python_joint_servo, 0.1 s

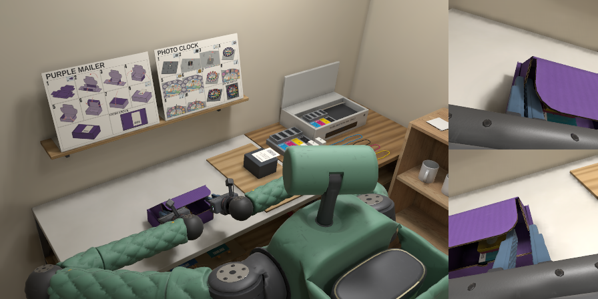R joints 69 45 -94 133 0 -88 94, 693 -108 126, 91 -1 -41, -2 -100 -2, 20. L joints 71 42 -97 128 -1 -87 98, 726 90 113, 92 2 -38, 3 -100 3, 2. Torso joints 710. Base. Camera -456 705 1285, 67 -50 -55, -58 -81 4
right.servo_j([1.201, 0.794, -1.636, 2.319, -0.006, -1.533, 1.642])
right.gripper.move(0.020)
left.servo_j([1.245, 0.736, -1.693, 2.230, -0.021, -1.512, 1.704])
left.gripper.move(0.002)
torso.move(0.710)
base.move(0.000, 0.000, 0.000)

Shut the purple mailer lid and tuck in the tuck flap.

right.servo_j([1.298, 0.853, -1.651, 2.400, 0.204, -1.426, 1.469])
right.gripper.move(0.027)
left.servo_j([1.244, 0.737, -1.691, 2.229, -0.012, -1.509, 1.706])
left.gripper.move(0.000)
torso.move(0.711)
